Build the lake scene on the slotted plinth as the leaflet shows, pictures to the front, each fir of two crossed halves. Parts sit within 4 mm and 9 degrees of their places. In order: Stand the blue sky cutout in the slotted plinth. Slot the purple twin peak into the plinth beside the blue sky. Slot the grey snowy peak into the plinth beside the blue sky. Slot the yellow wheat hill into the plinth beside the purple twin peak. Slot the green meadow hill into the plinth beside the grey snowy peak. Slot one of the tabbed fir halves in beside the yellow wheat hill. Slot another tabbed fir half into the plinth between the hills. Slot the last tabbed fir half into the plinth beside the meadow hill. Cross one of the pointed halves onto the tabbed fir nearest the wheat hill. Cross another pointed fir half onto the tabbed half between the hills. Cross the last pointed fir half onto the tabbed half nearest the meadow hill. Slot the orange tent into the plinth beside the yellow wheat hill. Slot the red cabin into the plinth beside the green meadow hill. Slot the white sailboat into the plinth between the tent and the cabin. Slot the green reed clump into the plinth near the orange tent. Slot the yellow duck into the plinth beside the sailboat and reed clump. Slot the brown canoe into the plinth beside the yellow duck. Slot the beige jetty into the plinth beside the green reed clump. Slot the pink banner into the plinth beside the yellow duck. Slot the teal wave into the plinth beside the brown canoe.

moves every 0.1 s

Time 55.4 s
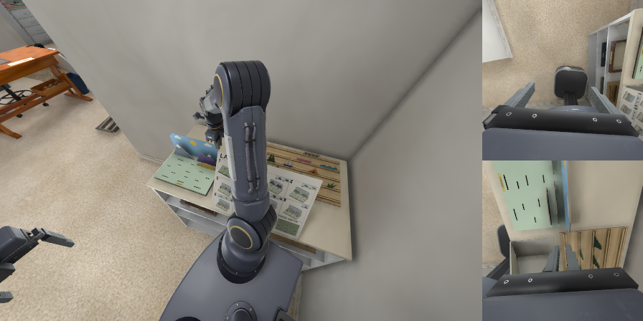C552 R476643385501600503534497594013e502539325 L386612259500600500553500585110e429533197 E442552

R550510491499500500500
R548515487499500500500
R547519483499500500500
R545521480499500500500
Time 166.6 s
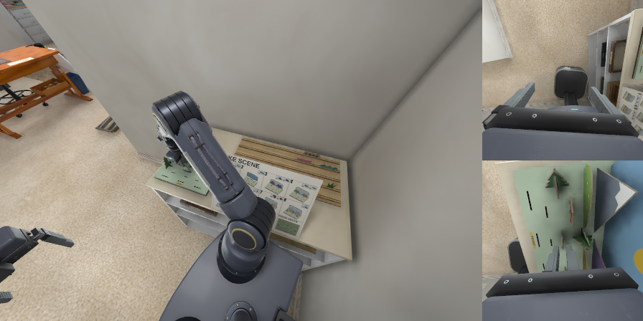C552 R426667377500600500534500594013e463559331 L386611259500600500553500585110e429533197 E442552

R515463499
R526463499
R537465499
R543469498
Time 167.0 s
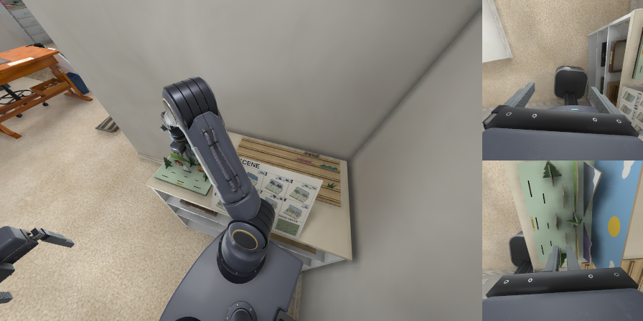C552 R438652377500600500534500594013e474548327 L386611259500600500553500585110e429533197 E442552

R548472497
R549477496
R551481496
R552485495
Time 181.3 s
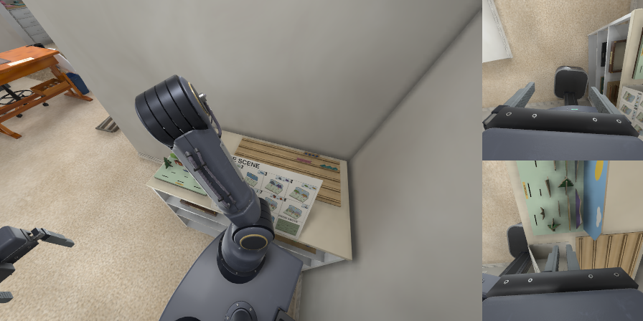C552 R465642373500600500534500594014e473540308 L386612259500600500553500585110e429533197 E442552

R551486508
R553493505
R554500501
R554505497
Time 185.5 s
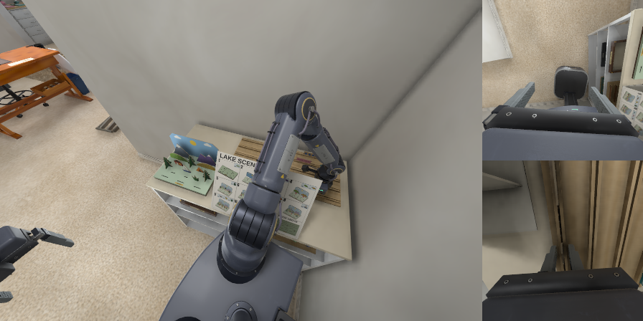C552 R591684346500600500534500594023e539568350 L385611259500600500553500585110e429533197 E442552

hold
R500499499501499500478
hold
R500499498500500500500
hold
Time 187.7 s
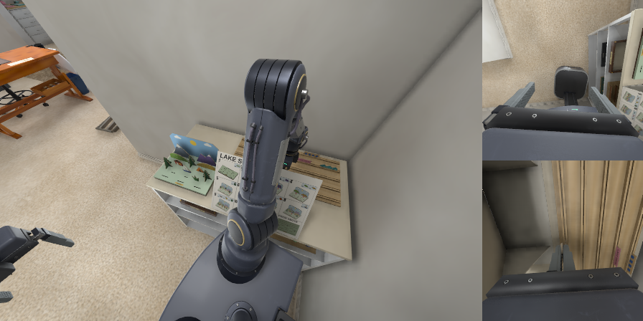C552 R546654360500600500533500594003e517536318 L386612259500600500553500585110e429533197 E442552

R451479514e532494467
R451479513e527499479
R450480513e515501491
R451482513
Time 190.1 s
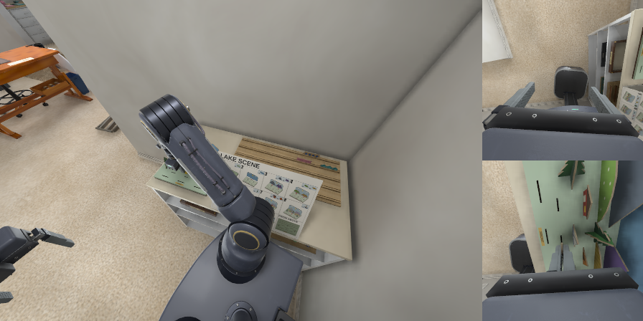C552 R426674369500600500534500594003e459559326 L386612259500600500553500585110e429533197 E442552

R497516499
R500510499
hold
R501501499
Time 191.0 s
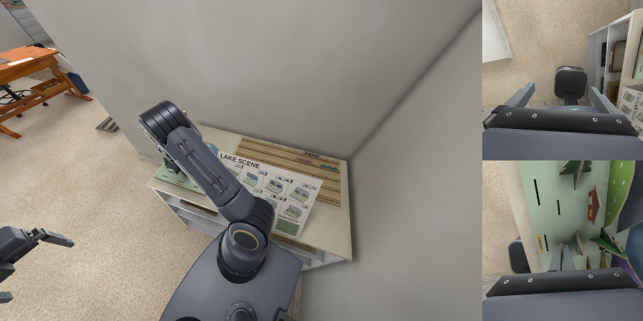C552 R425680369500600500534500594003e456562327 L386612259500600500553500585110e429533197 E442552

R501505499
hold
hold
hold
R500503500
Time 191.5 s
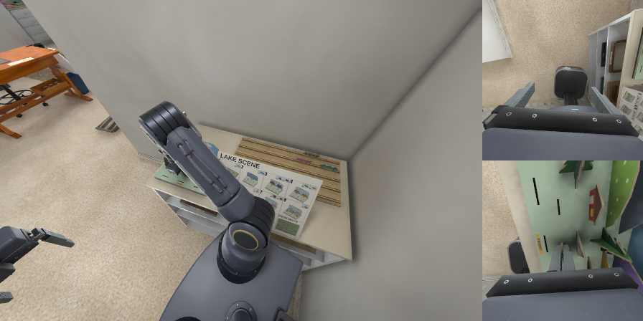C552 R425681369500600500534500594003e455563328 L386612259500600500553500585110e429533197 E442552

R500506500500500500511
hold
hold
hold
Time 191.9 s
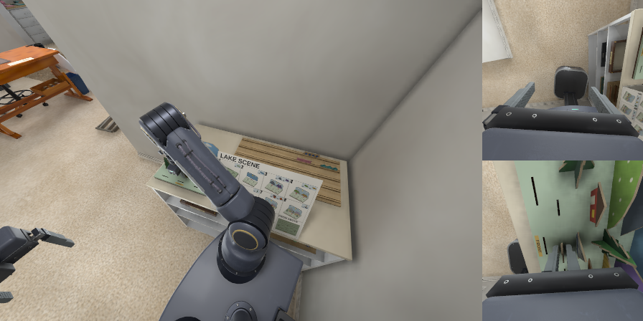C552 R425683369500600500534500594014e455564328 L386612259500600500553500585110e429533197 E442552

R501498499
R501493499
R501485499
R501475499
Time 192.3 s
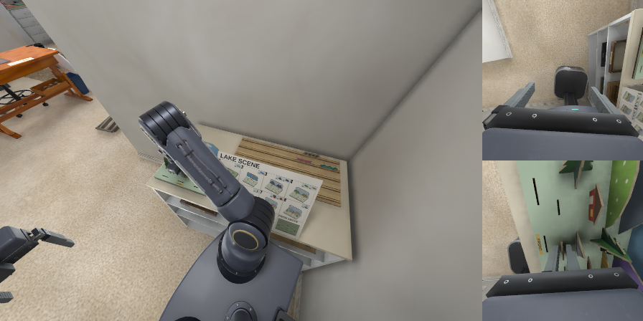C552 R425680369500600500534500594014e456563327 L386612259500600500553500585110e429533197 E442552

R503465500
R511460504
R520460509
R530463513
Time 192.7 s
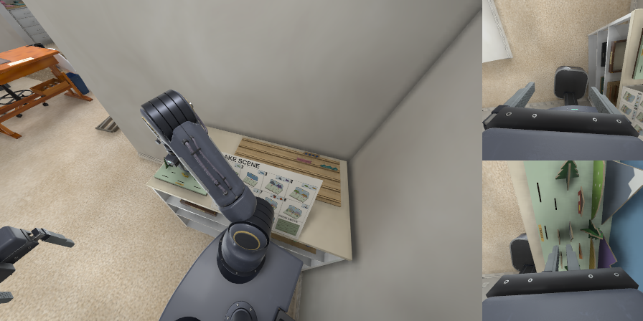C552 R429664371500600500535500594014e464553324 L386612259500600500553500585110e429533197 E442552

R537468515
R542475516e533484505
R546479516
R548483515
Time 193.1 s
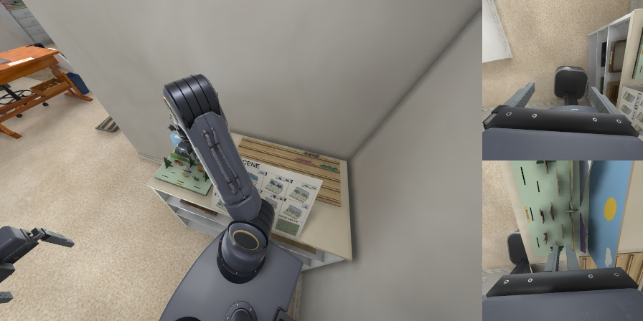C552 R446653378500600500534500594014e478545325 L386611259500600500553500585110e429533197 E442552

R549487513
R552490511
R551494508
R553498506
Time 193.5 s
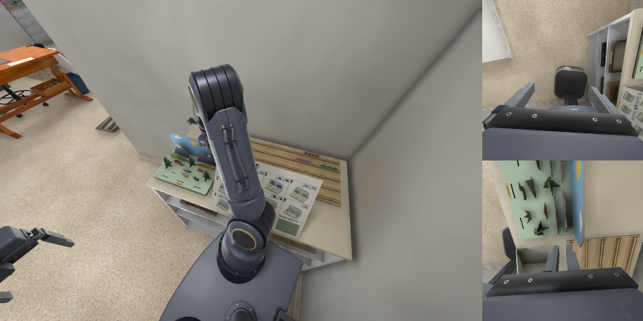C552 R468649383500600500534500594014e490541326 L386611259500600500553500585110e429533197 E442552

R553501502
R551504497
R551507493500500500509
R550510489
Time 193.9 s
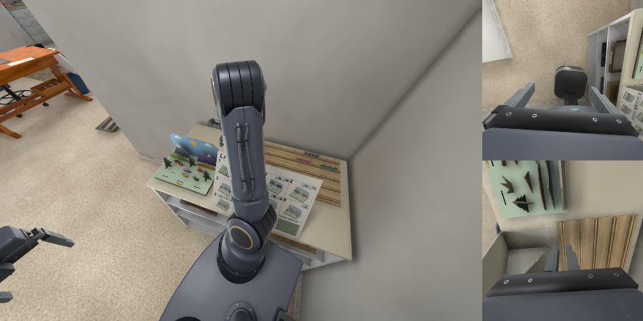C552 R490651383500600500534500594014e500539326 L386611259500600500553500585110e429533197 E442552

R549513485
R548514481
R546515479
R544515477
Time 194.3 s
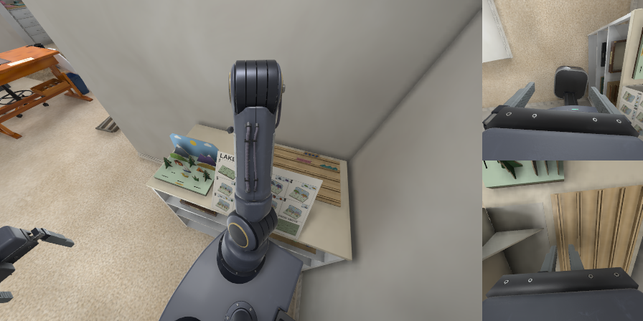C552 R510657376500600500534500594023e508539325 L386611259500600500553500585110e429533197 E442552

R545516475
R543516475500499500500
R544517474
R543515475
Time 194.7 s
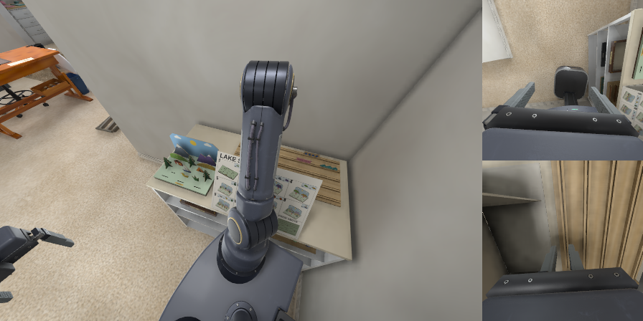C552 R529664366499600500534500594023e514540327 L386611259500600500553500585110e429533197 E442552

R543515475
R543515475
R542514476
R537511480
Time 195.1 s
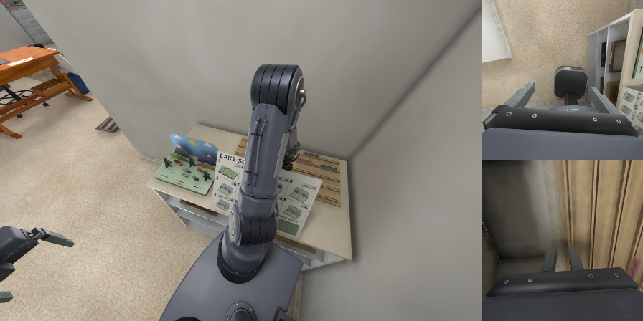C552 R547671356499600500534500594023e520543331 L386611259500600500553500585110e429533197 E442552

R533509483
R526507487
R521505489
R515503492
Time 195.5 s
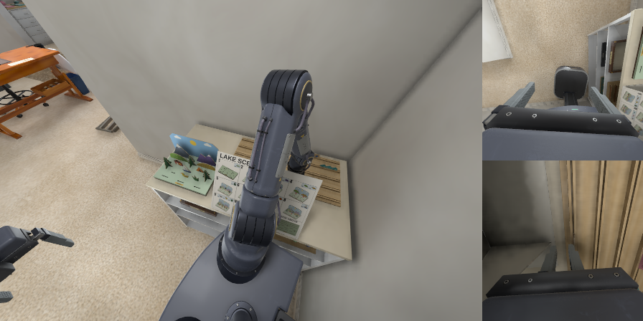C552 R559675350500600500534500594023e526547334 L385611259500600500553500585110e429533197 E442552

R509502495
R504501497
hold
hold
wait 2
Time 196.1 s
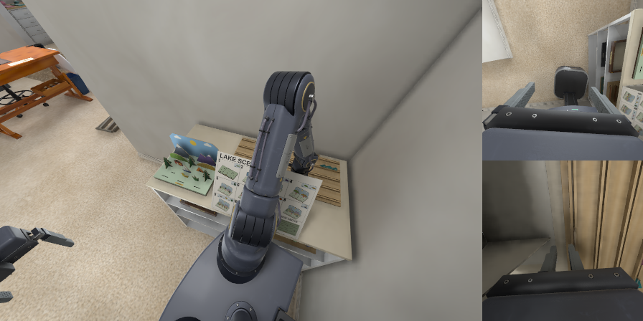C552 R561675349500600500533500594023e527548335 L386611259500600500553500585110e429533197 E442552

R502502504
R504506510
R505510514
R506514515
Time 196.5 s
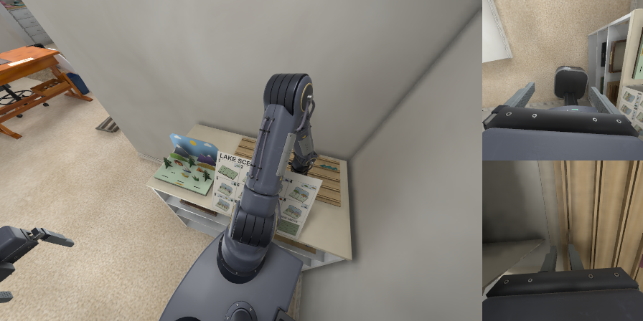C552 R563678353500600500533500594023e528551339 L386611259500600500553500585110e429533197 E442552

R505516511
R503516504
R501512500
R500508499
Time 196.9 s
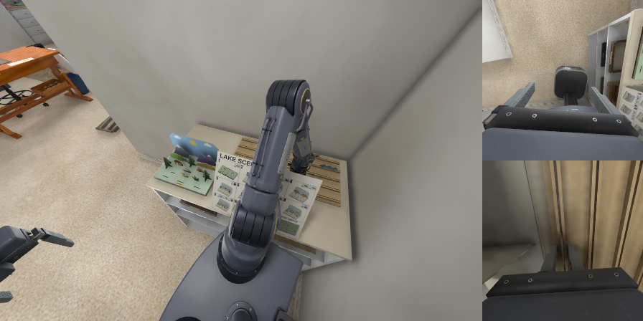C552 R564685356500600500534500594023e530556344 L385611259500600500553500585110e429533197 E442552

R500504499
R500501499
hold
R500499499500500500478
R500499499
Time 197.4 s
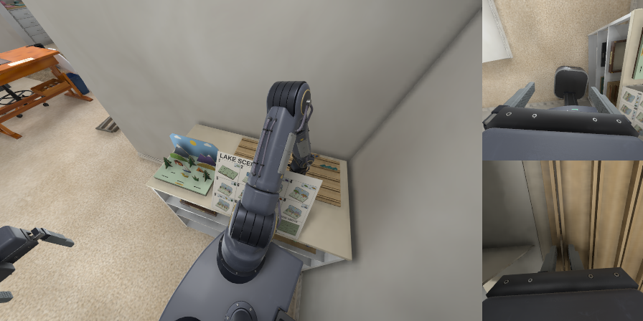C552 R564686356500600500534500594023e531557345 L386611259500600500553500585110e429533197 E442552

hold
hold
hold
hold
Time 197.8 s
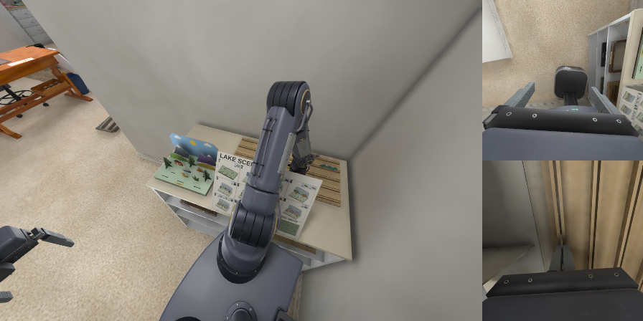C552 R564686356500600500534500594002e531557345 L386611259500600500553500585110e429533197 E442552

R500498499
R500492499
R500485499
R496478502
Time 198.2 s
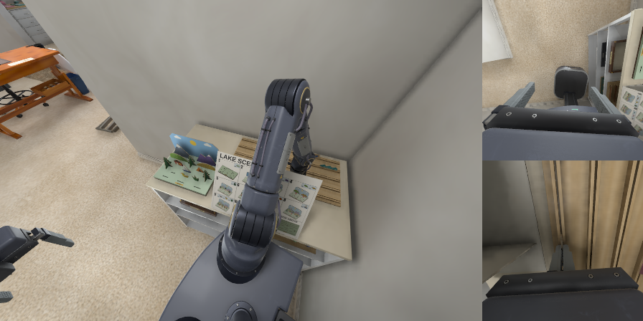C552 R564682356500600500534500594002e529555343 L385611259500600500553500585110e429533197 E442552

R490475505
R479473510
R468472515
R461473519
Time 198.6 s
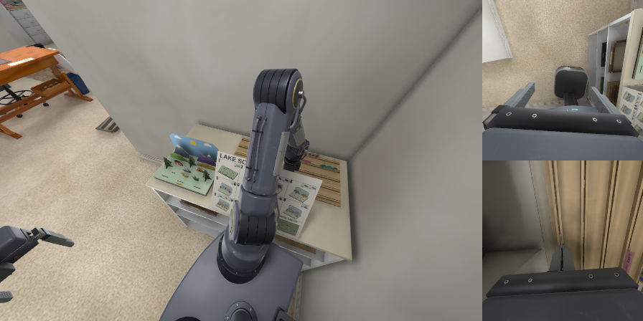C552 R553670362500600500533500594002e521547336 L386611259500600500553500585110e429533197 E442552

R457474520
R455477519
R453478518
R453481517e493491485
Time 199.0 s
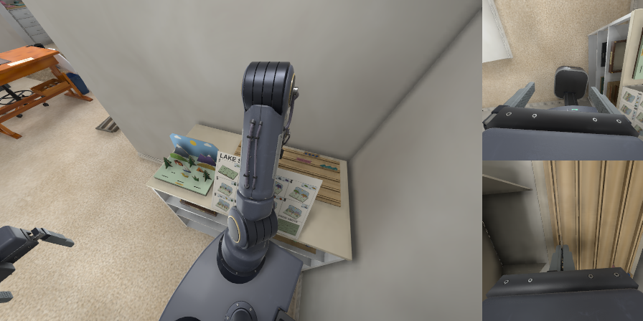C552 R533660370500600500533500594002e514540327 L386611259500600500553500585110e429533197 E442552

R452483517
R451485515
R448485514
R448487513
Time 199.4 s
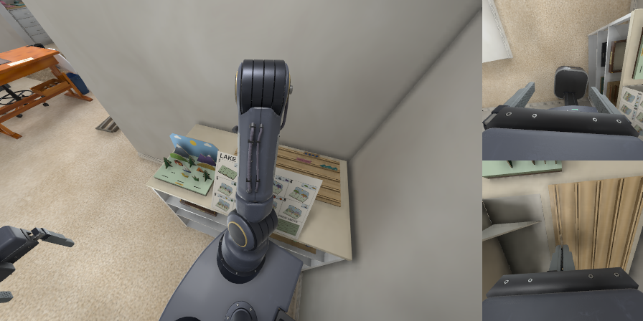C552 R511654377500600500533500594002e510538324 L386611259500600500553500585110e429533197 E442552

R449489512
R448491510
R446492508
R447494507
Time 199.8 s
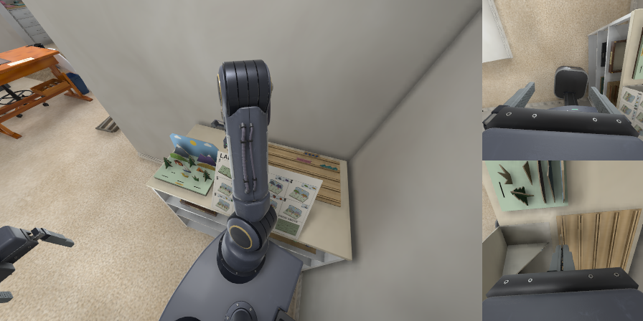C552 R488650382500600500534500594002e502539325 L386611259500600500553500585110e429533197 E442552

R446496506
R446498504
R446499502501501500500
R446502500
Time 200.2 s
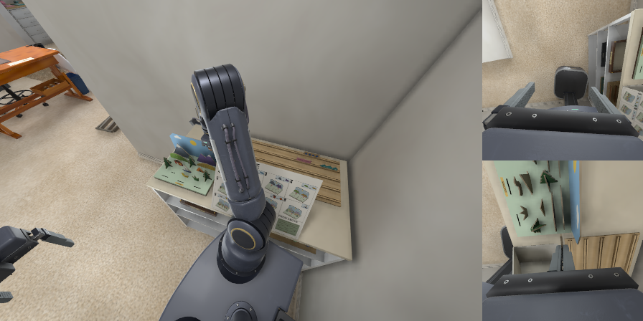C552 R465650384500600500534500594002e490542326 L386611259500600500553500585110e429533197 E442552

R446504499
R446506497
R446508496
R448511494
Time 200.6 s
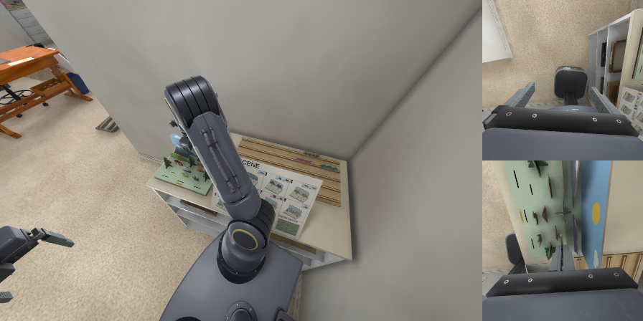C552 R442653383500600500534500594002e475548327 L386611259500600500553500585110e429533197 E442552

R448513492
R449516491
R452519491
R455523490e472526503
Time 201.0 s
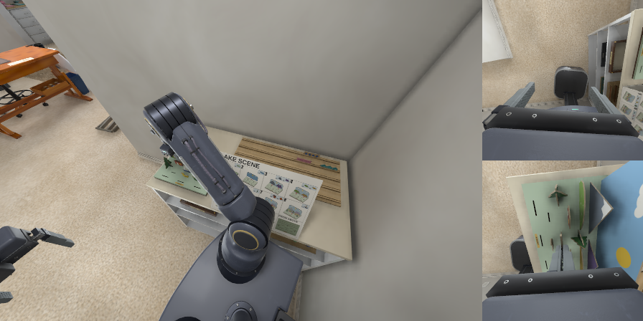C552 R419661379501600500534500594002e461557327 L386611259500600500553500585110e429533197 E442552

R459526490
R468528492
R477529494
R489527497
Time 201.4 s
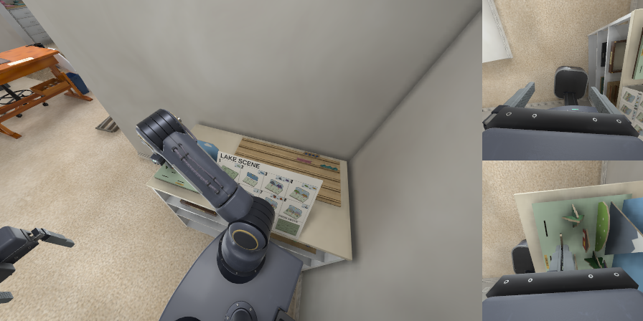C552 R407674376500600500534500594002e451569328 L386612259500600500553500585110e430533197 E442552

R496524498
R500517500
R501510500
R501504499
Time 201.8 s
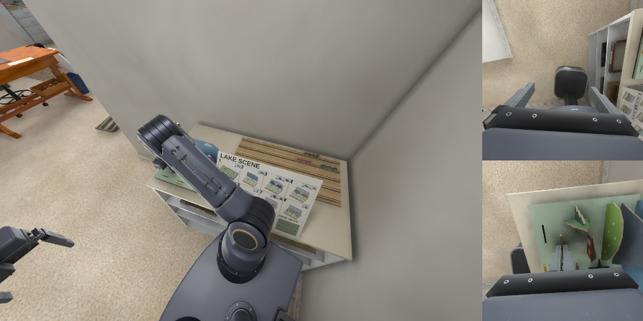C552 R406681376500600500534500594002e448574329 L386612259500600500553500585110e430533196 E442552

hold
hold
hold
R500500500
R500502500
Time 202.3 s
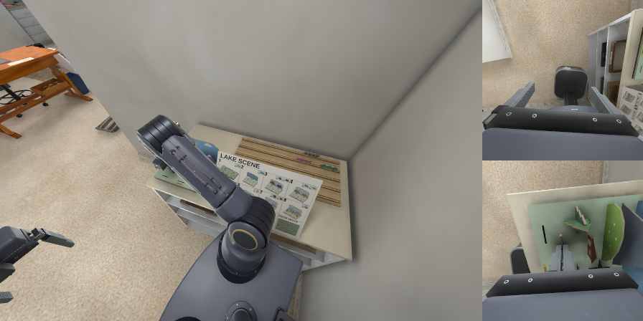C552 R406681376500600500534500594002e448574329 L386612259500600500553500585110e429533197 E442552

R501504499
R501505499
hold
hold
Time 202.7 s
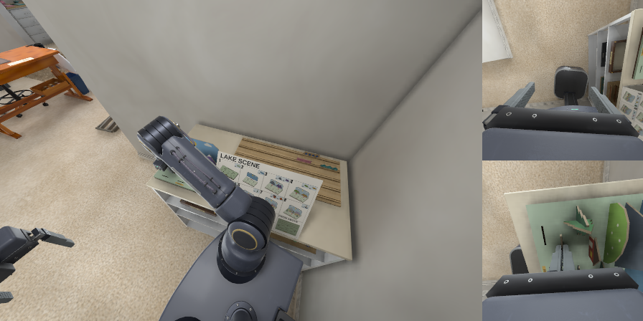C552 R406683376500600500534500594002e448575330 L386612259500600500553500585110e429533197 E442552

hold
R501503500
R501506500500500500511
hold
hold
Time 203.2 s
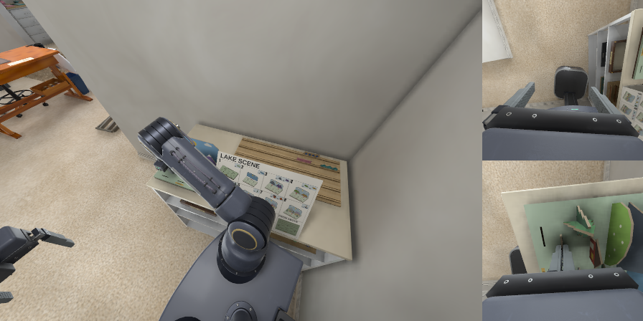C552 R406685376500600500534500594002e447577330 L386612259500600500553500585110e430533197 E442552

R501499499
hold
hold
R500498500
R500492500
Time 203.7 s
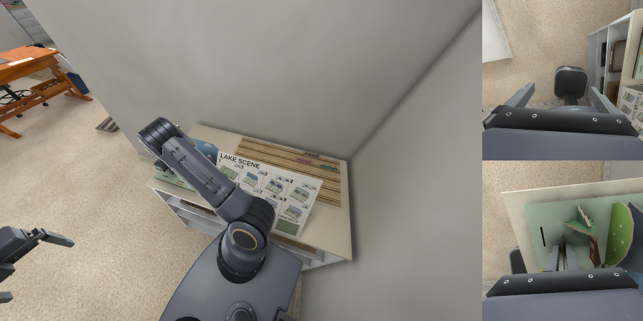C552 R406685376500600500534500594013e447576330 L386612259500600500553500585110e429533197 E442552

R501485500
R503476499
R507469499
R518465501
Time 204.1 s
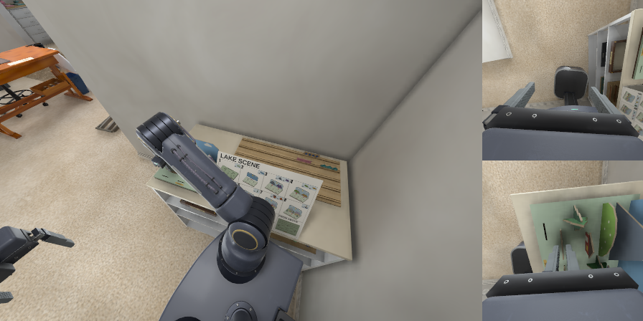C552 R407675376500600500534500594013e450570328 L386612259500600500553500585110e430533197 E442552

R531465503
R540469504
R545472505
R549476506
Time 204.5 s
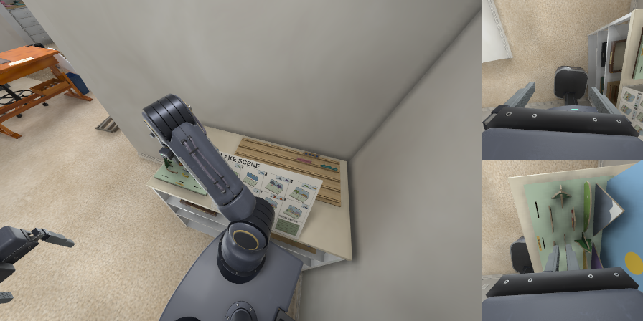C552 R423662378500600501534500594013e462557327 L386612259500600500553500585110e429533197 E442552

R550479505
R550482505
R550485505
R551487505
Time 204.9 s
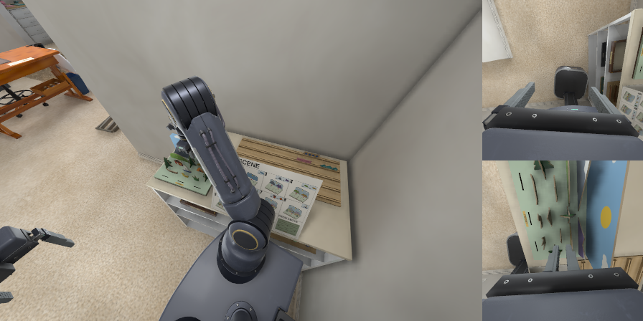C552 R444654380500600501534500594013e476547326 L386612259500600500553500585110e429533197 E442552

R553489506
R553490506501500499500
R552492505
R553494505
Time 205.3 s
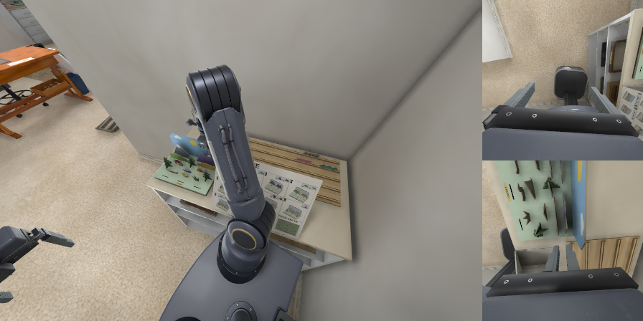C552 R467650383500600502534498594013e489542326 L386612259500600500553500585110e429533197 E442552

R553496505
R554498506
R553499506
R552501506501500500500
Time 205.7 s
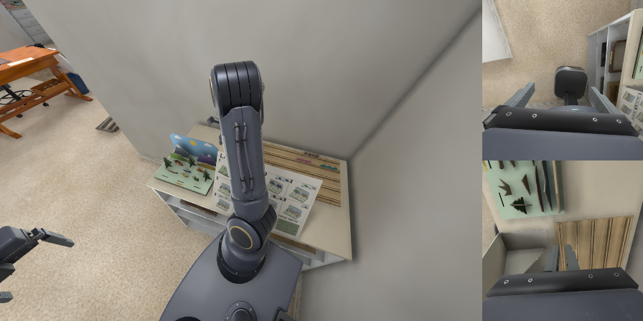C552 R489649386500600501534499594013e499540326 L386612259500600500553500585110e429533197 E442552

R553502505501500500509
R552504505
R554505506501500499500
R553507506
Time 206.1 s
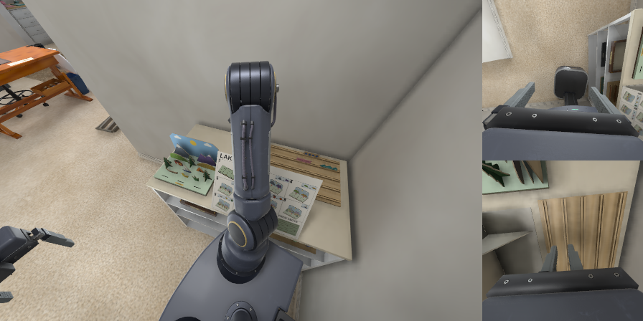C552 R512651389500600502534498594022e506541329 L386612259500600500553500585110e429533197 E442552

R553508505
R552509505
R552510506501500499500
R552511507
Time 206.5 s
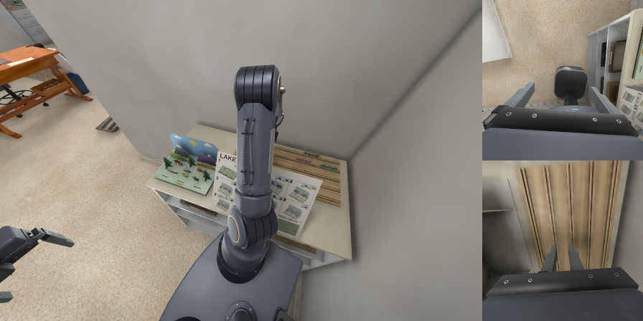C552 R535656392501600503534497594022e510545336 L386612259500600500553500585110e429533197 E442552

R551513506501500500500
R550513506501500500500
R552514506
R552514506
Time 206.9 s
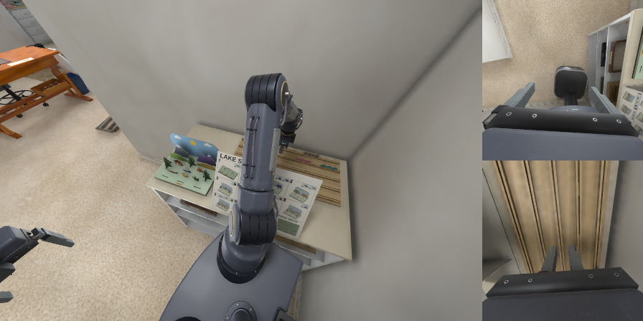C552 R557662395501600504534496594022e518554345 L386612259500600500553500585110e429533197 E442552

R549514506502500500500
R550515506
R551516506501500499500
R549514507
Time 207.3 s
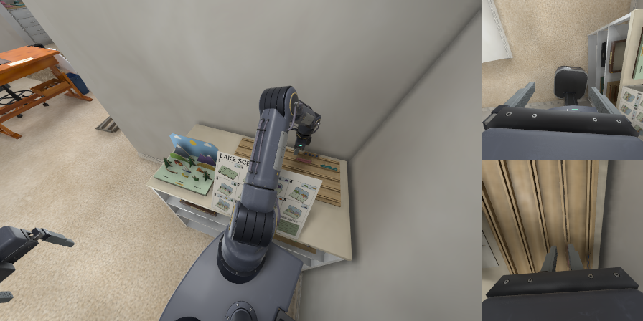C552 R579669399501600505534495594022e529566353 L385611259500600500553500585110e429533197 E442552

R546513506
R542511506
R537510505
R529507504
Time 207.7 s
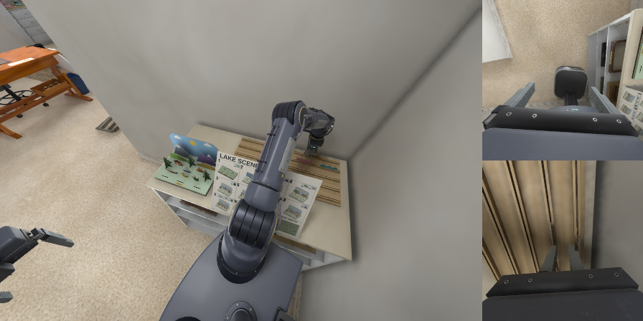C552 R596674402502600505534495594022e540580356 L385611259500600500553500585110e428533197 E442552

R523505503
R516502502
R510501501501500500500
R505500500
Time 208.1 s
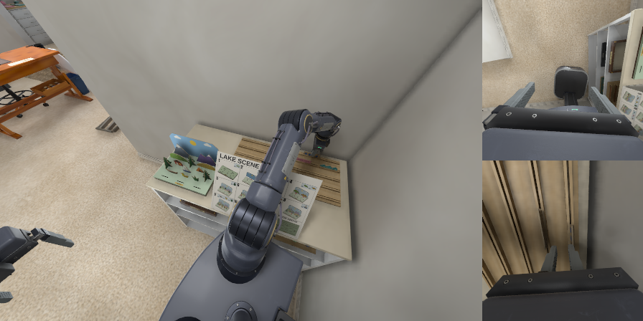C552 R604676403502600505534494594022e546586356 L385611259500600500553500585110e428533197 E442552

hold
R500499499
hold
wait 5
R501502502
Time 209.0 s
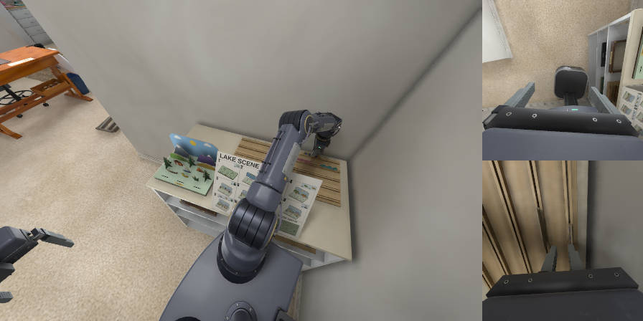C552 R604676403502600506534494594022e546586356 L385611259500600500553500585110e428533197 E442552

R502505506
R504510510
R505513511501499499500
R504514507
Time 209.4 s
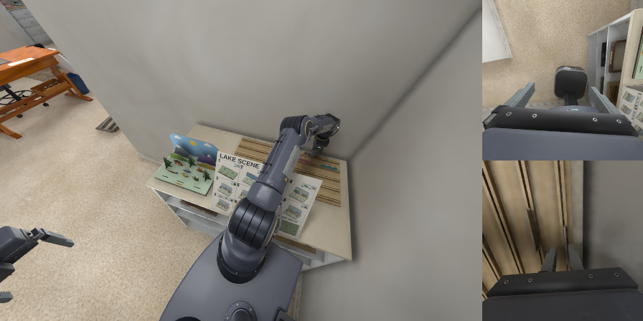C552 R606680407502600506533494594022e548593357 L385611259500600500553500585110e428533197 E442552

R501512503
R500509500
R501506500
hold
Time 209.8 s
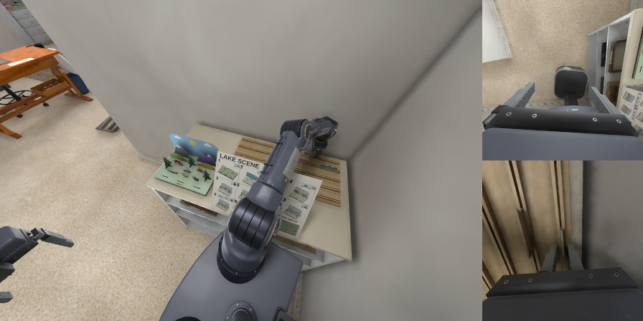C552 R606685408502600506533493594022e549597358 L385611259500600500553500585110e428533197 E442552

R500500499
hold
R500499499500500500478
R500499499
hold
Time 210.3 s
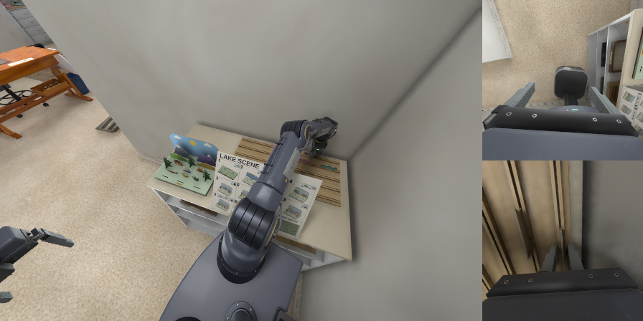C552 R606685408502600506533493594022e549597358 L385611259500600500553500585110e428533197 E442552

hold
hold
hold
R500495499
